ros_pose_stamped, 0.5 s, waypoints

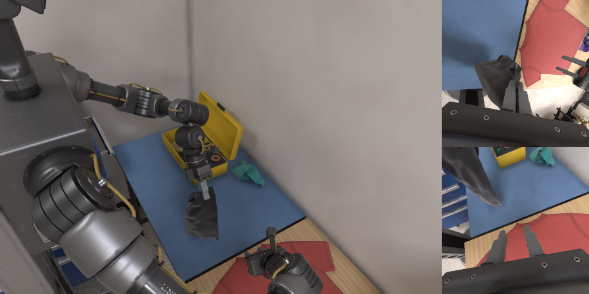R 482 -275 176, 13 70 -71, 98 -18 0, 33. L 436 -47 247, 1 -45 -89, -1 -89 45, 2. Base. Camera 88 -672 1072, 41 64 -65, 85 -52 3
right_pose: {position: {x: 0.4816, y: -0.2748, z: 0.1755}, orientation: {x: -0.710, y: -0.592, z: -0.293, w: 0.245}}
right_gripper: {position: 0.0333}
left_pose: {position: {x: 0.4357, y: -0.0469, z: 0.2471}, orientation: {x: 0.972, y: -0.003, z: 0.008, w: 0.233}}
left_gripper: {position: 0.0024}
base: {forward: 0.0000, left: 0.0000, turn_left: 0.000}

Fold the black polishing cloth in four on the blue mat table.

right_pose: {position: {x: 0.4808, y: -0.2616, z: 0.1673}, orientation: {x: -0.718, y: -0.591, z: -0.282, w: 0.235}}
left_pose: {position: {x: 0.4384, y: -0.0004, z: 0.2082}, orientation: {x: 0.970, y: -0.003, z: 0.011, w: 0.241}}
left_gripper: {position: 0.0051}
base: {forward: 0.0001, left: 0.0000, turn_left: -0.001}
